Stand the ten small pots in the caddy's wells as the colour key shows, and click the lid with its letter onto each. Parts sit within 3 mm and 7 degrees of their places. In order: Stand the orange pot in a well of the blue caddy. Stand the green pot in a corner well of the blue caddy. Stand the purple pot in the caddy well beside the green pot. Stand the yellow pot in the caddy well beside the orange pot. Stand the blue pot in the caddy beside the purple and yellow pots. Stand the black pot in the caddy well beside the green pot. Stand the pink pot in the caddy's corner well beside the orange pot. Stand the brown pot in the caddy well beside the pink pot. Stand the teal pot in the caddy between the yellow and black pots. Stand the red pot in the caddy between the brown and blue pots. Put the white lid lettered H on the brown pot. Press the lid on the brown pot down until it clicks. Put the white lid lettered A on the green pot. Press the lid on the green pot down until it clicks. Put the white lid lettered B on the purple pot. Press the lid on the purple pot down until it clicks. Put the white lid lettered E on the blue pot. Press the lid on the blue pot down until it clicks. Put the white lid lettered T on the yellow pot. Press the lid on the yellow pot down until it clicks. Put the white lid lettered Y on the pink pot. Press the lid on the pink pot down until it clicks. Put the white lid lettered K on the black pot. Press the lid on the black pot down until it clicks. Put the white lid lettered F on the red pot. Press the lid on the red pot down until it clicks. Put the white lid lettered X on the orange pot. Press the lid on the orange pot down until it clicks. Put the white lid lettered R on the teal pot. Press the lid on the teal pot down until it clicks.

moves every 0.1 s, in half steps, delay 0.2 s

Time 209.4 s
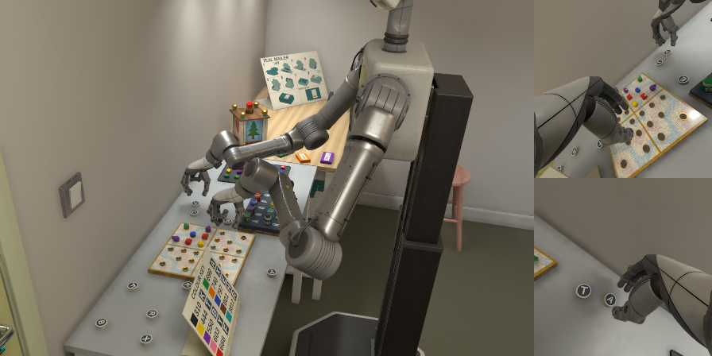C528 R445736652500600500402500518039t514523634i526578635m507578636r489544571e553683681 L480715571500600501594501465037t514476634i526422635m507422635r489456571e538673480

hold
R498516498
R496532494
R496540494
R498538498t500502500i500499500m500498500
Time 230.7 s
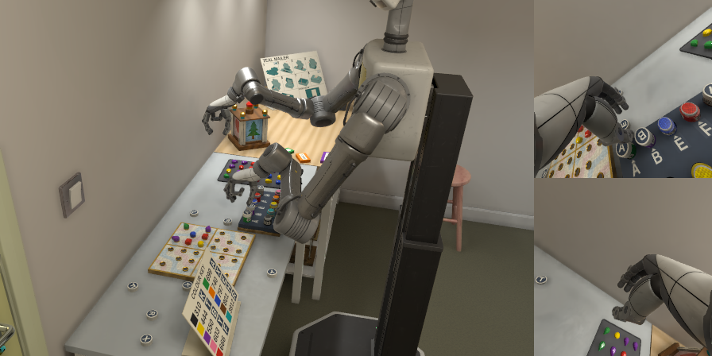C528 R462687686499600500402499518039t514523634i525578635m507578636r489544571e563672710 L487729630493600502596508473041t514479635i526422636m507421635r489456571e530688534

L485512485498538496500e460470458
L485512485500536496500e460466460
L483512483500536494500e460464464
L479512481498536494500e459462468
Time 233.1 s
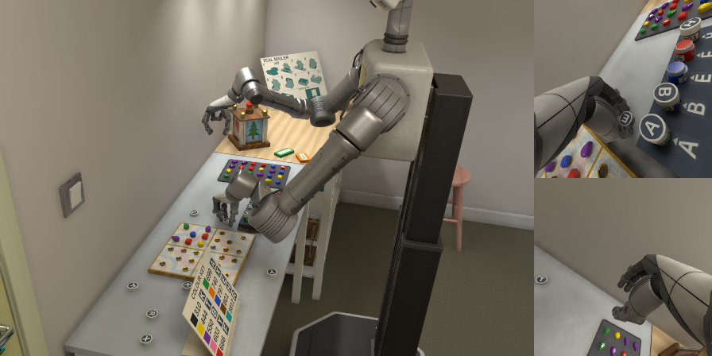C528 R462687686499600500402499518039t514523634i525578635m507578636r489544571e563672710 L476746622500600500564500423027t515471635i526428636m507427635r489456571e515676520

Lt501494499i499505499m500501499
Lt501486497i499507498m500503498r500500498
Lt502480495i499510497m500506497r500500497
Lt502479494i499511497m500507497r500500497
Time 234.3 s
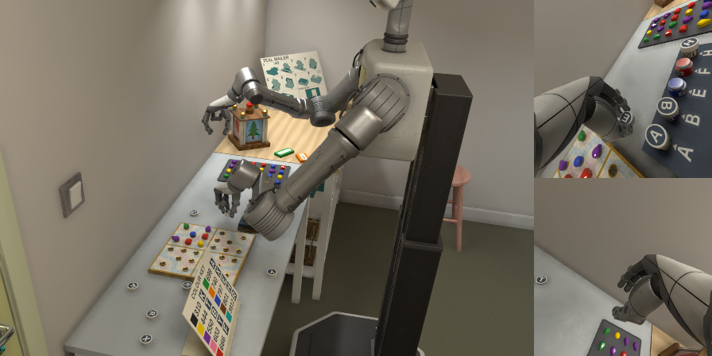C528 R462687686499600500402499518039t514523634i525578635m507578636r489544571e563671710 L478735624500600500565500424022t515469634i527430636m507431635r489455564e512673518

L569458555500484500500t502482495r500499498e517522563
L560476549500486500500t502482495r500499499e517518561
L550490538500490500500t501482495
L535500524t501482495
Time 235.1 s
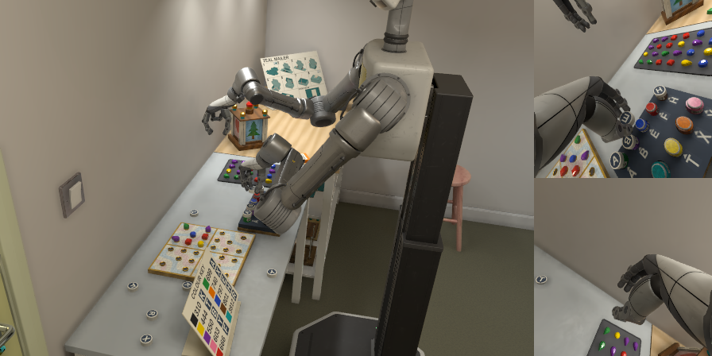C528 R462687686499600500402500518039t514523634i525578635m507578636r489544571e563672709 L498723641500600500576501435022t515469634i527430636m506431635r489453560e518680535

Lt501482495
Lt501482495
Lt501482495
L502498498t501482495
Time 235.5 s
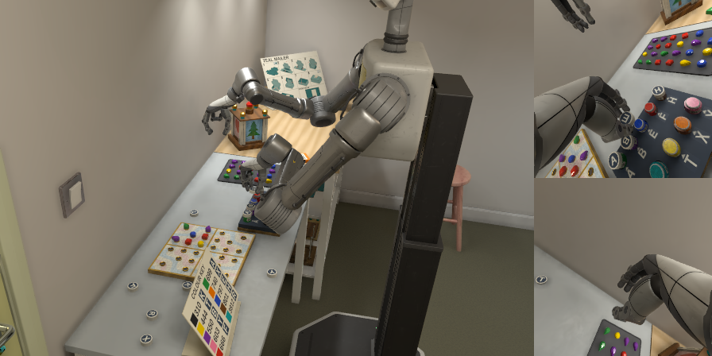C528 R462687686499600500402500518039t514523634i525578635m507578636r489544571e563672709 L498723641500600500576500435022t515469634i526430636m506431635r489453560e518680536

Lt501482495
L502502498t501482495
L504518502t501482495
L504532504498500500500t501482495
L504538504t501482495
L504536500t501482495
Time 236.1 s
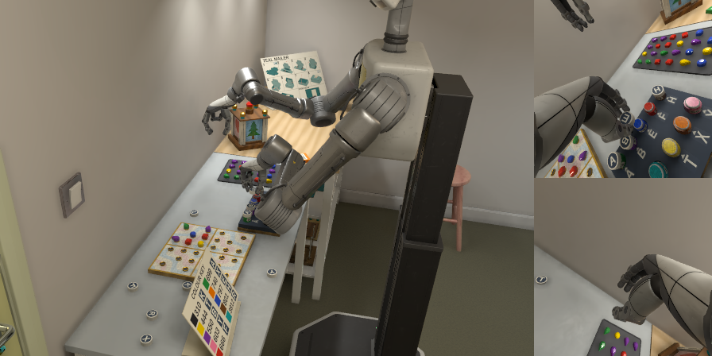C528 R462687686499600500402500518039t514523634i525578635m507578636r489544571e563672709 L499725641500600500576500435022t515469634i526430636m506431635r489453560e519681536

L502528498t500482495
L502518498t500486497i499509498m500505498
L502512498t500495499i500503499m500502499
L502510498t500501500i500499500m500499500
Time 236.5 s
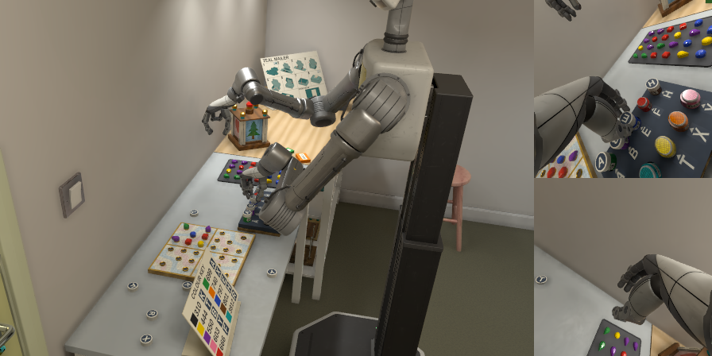C528 R462687686499600500402500518039t514523634i525578635m507578636r489544571e563672709 L499732642500600499576500435022t515469634i526430636m506431635r489453560e522682537

L502506498
Li499499500m500499500
Lt500501500m500499500
Lt500503500i500497500m500497500
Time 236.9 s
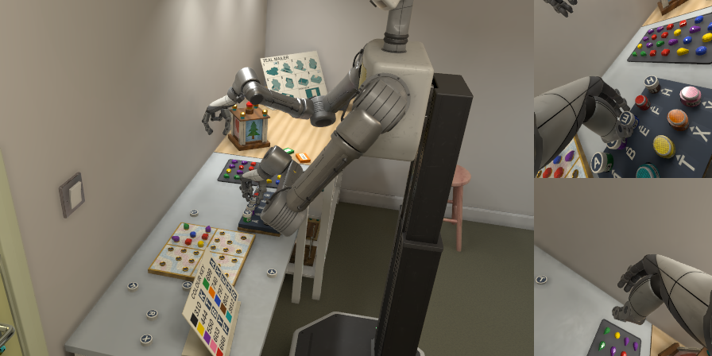C528 R462687686499600500402499518039t514523634i525578635m507578636r489544571e563672709 L499735642500600499576500435025t515471635i526428636m506430635r489453560e523683537

Lt499507499i500493499m500493500r500501503
L502494498i500493499m500493500r500503506
L502486498t500503500i500496500r500503507
L498476500502500500500i500499500r500502507e486490501
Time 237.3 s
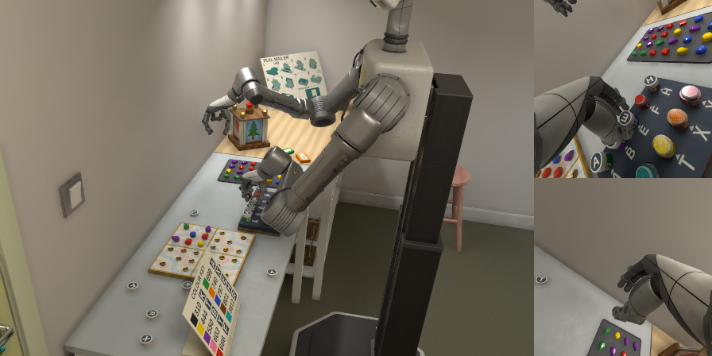C528 R462687686500600500402500518039t514523634i525578635m507578636r489544571e563672709 L499735642500600499576500435036t514476634i526423636m506424635r489454562e523683537

L496470502502500502500i500501500m501500500r500500505e484488503
L490474510504500506500e488492507
L483484519506500508500
L481496519506500508500r500500501
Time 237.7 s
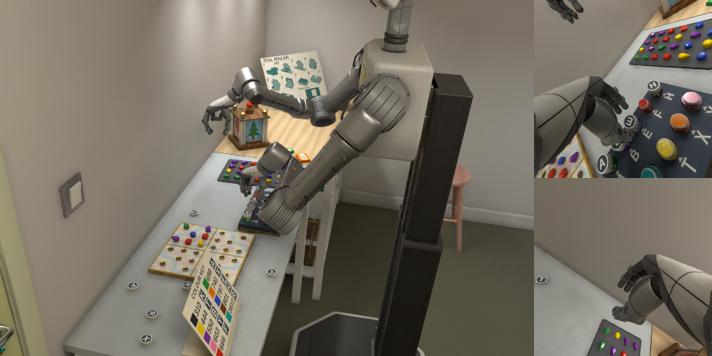C528 R462687686499600500402499518039t514523634i525578635m507578636r489544571e563671709 L498730643499600501576501435040t514477634i526421636m507422635r489457570e521682537

L485504515506500508500
L492512508
L498518500
L502522496
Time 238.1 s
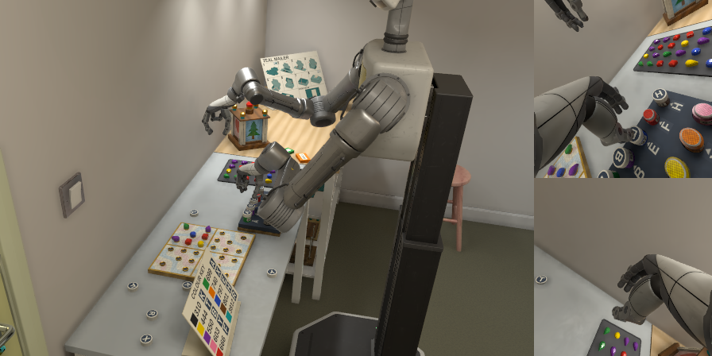C528 R462687686500600500402500518039t514523634i525578635m507578636r489544571e563672709 L494730647493600505576508436039t514477634i526421636m507422635r489456571e520682539

L502528494
L500530494
hold
hold
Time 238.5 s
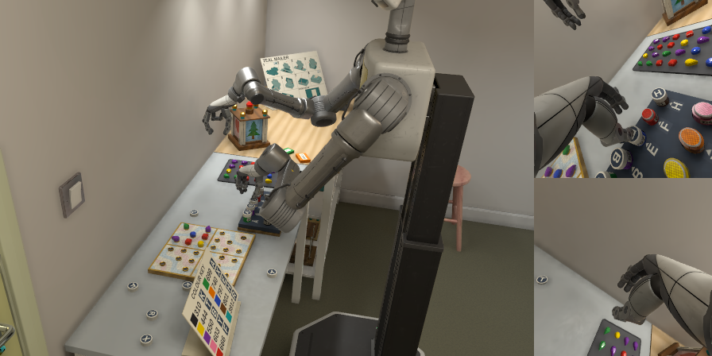C528 R462687686499600500402499518039t514523634i525578635m507578636r489544571e563671709 L494731647494600505576508435038t514475633i526421636m507422635r489456571e521682540

hold
L500514496t499502502
L500500494t499502502
L494488494t499503502
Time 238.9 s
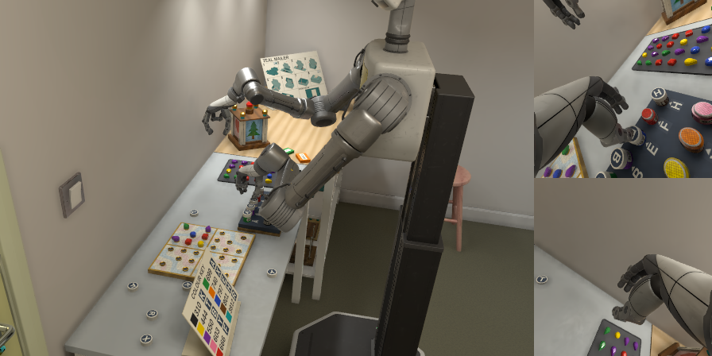C528 R462687686499600500402499518039t514523634i525578635m507578636r489544571e563671709 L494731647495600504576507435038t514475633i526421636m507422635r489456571e521682540

L484480491e486490491
L459478484502500502500t500501500e471478485
L435486477500500500500t500499499e463472486
L415498472498500498500e461468488
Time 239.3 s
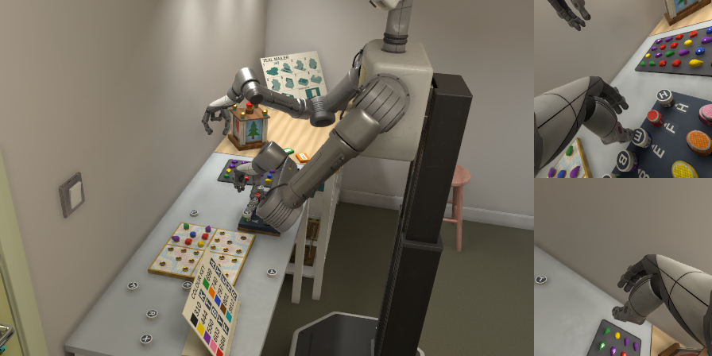C528 R461687687500600500402500518039t514523634i525578635m507578636r489544571e563672710 L492729647494600505576508435041t514478635i526421636m507422635r489456571e520681539

L403506472498500496500t500499499e460466490
L401512472496500494500e460464496
L403512470e462464502
L407514470498500496500
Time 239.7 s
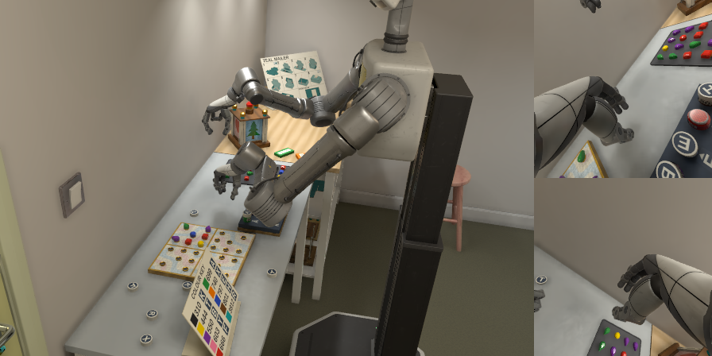C528 R462687686499600500402499518039t514523634i525578635m507578636r489544571e563672709 L472729641496600503576505435039t514477634i526421636m507422635r489456571e511675536

L411516472498500496500
L427516477
L443514481498498500500
L465510488
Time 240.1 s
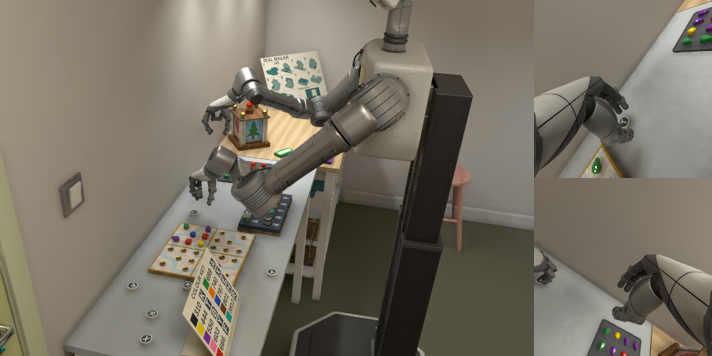C528 R462687686499600500402499518039t514523634i525578635m507578636r489544571e564671710 L452733635500600500576500435039t514477634i526421636m507422635r489456571e504667537

L482506493
L494502494
L498500496
hold
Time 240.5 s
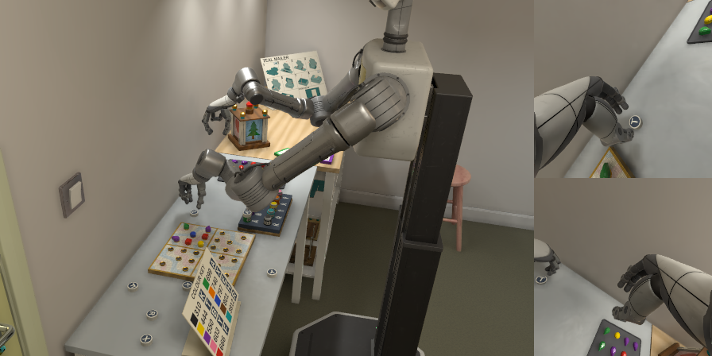C528 R462687686499600500402499518039t514523634i525578635m507578636r489544571e564671709 L445735633500600499576499436039t514477634i526421636m507422635r489456571e502665539

hold
hold
L502516502
L502532506502502500500
L502540506
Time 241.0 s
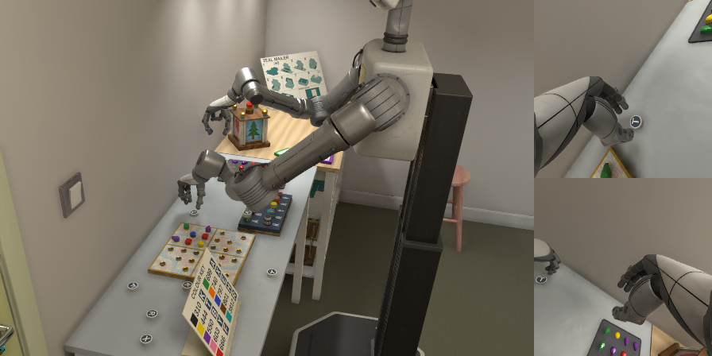C528 R462687686499600500402500518039t514523634i525578635m507578636r489544571e564671709 L444736633500600499577500436039t514477634i526421636m507422635r489456571e502665539

L502538502t500499500i500503500m500502500
L502528500t501495500i500506500m500505500
L502516498i500506500m500505500
Lt501496500i500506500m500505500
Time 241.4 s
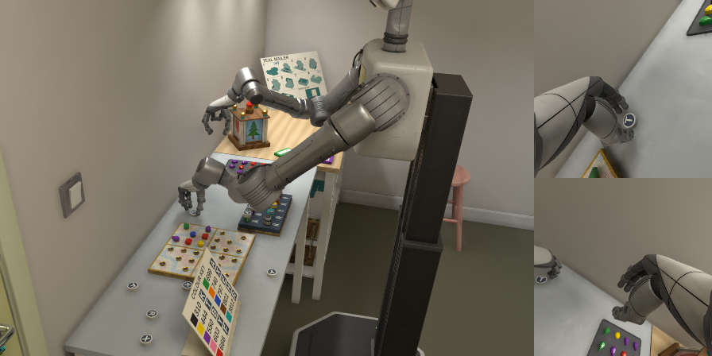C528 R462687686499600500402500518039t514523634i525578635m507578636r489544571e564671709 L444743634500600500576500435039t514477634i526421636m507422635r489456571e505668544

Lt501496500i500506500m500505500
Li500506500m500505500
Lt500501500i500502499m500505500
Lt500498500i500503499m500501500
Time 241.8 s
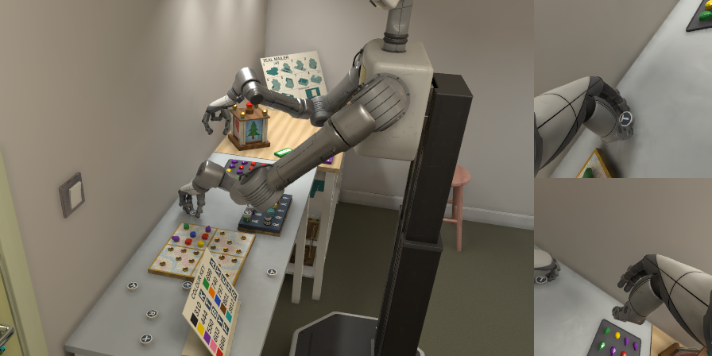C528 R462687686499600500402499518039t514523634i525578635m507578636r489544571e564671709 L444746634500600500576500435027t515472634i526429636m507429635r489456571e506669545

Lt501491498i499505499m500502499r500500499
Lt502483496i499508498m499505497r500500497
Lt502480495i498510498m499507497
L502496498t502482495i498510497r500500497
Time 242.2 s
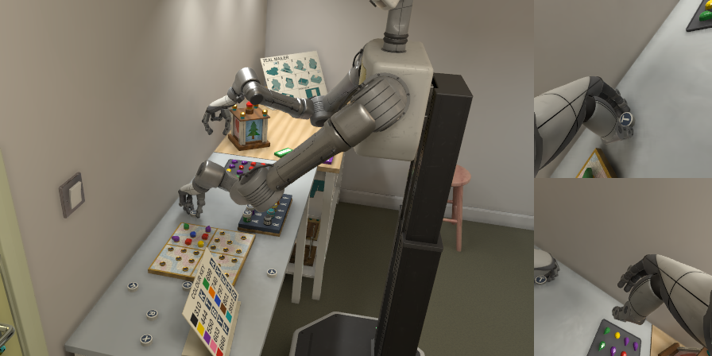C528 R462687686499600500402499518039t514523634i525578635m507578636r489544571e564671709 L444746634500600500576500435025t515472634i526431636m507431636r489456571e506669545

L502482498t501482495i498511497m500507497r500500497
L504464498t501482495r500500497e483484489
L520442499t501483495r500499497e479482475
L540430498t501482495r500499497
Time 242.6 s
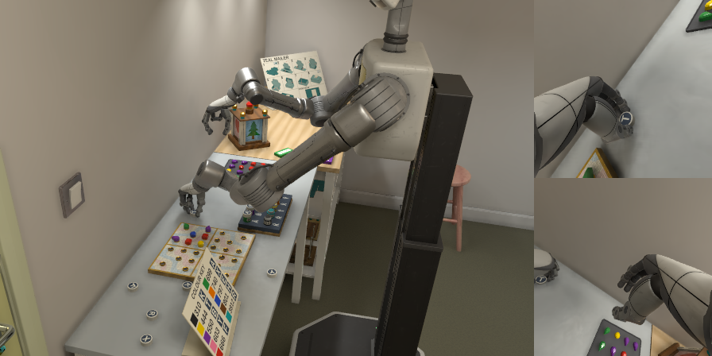C528 R462687686500600500402500518039t514523634i525578635m507578636r489544571e564671709 L444745634500600500576500435023t515470634i526431636m506432635r489456567e506668544

L570438499t501482495r500499497
L594452502t501482495r500499497
L608466503t501482495e519522475
L612474503t501482495r500499498e521524483
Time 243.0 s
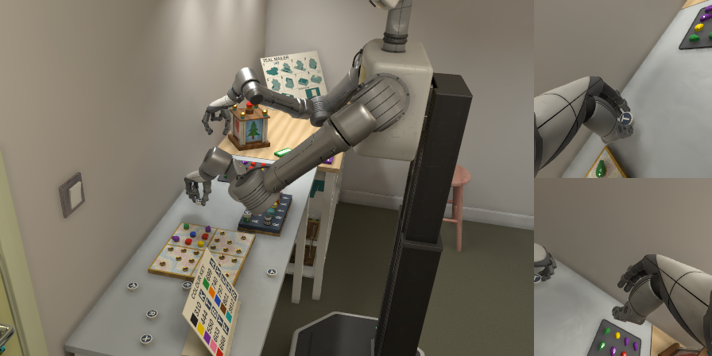C528 R462687686500600500402500518039t514523634i525578635m507578636r489544571e564671710 L453732635500600501576501435023t515470634i526431636m507432635r489455563e504667536

L612478501t501482495m500507498r500499499e528526489
L612478503t501482495e530526495
L614480503t501482495e530528501
L614480503t501482495e532528507
